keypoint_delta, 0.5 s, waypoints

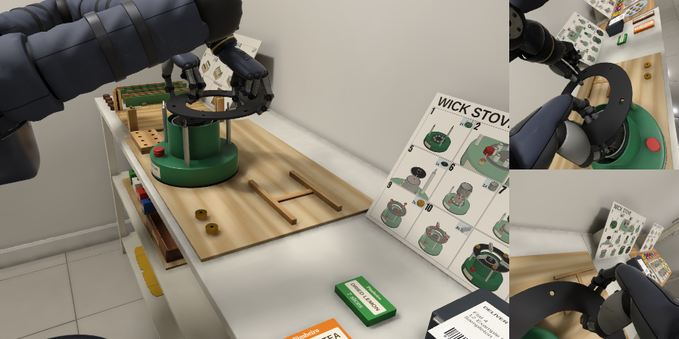R -5 274 904, 0 100 -1, 92 0 -40, 39, tips 15 18 124, 24 72 125, 6 73 125, -10 43 56, -22 42 51. L -175 274 978, 0 100 0, -92 0 40, 40, tips 15 -20 124, 24 -75 125, 6 -76 125, -10 -43 56, -22 -41 50. Base. Camera 479, 1 43 90, 100 -2 0

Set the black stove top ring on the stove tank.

R444506548512499487488499509t502525494i498489498m499487496r500500500l501499501 L438506527509500489486501511t503472492i498515497m500514496r500500500l501501501 B500500500
